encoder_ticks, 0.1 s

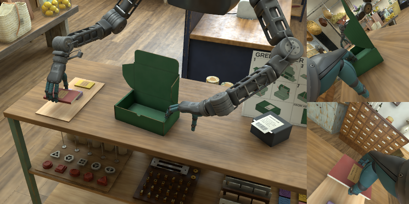R joints 21 28 -7 76 -141 60 162, 619 -372 931, -1 0 -100, 96 26 -1, 85, tips 16 -2 124, 21 98 126, 4 98 125, -12 98 122. L joints 28 46 -52 82 113 -54 -88, 473 172 907, 4 -33 -94, -6 94 -33, 96, tips 16 12 123, 21 -105 124, 4 -106 125, -13 -107 122. Torso joints 510. Base. Camera 1488 665 1776, -70 -44 -57, -53 85 1
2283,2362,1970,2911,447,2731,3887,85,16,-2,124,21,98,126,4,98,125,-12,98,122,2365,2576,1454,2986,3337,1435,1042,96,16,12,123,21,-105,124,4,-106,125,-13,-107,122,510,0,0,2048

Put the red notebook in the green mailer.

2280,2368,1956,2945,505,2780,3834,70,15,20,125,22,87,128,4,89,126,-12,96,122,2372,2575,1434,2985,3304,1447,1070,87,15,13,123,21,-92,127,3,-101,127,-12,-107,122,509,0,0,2048
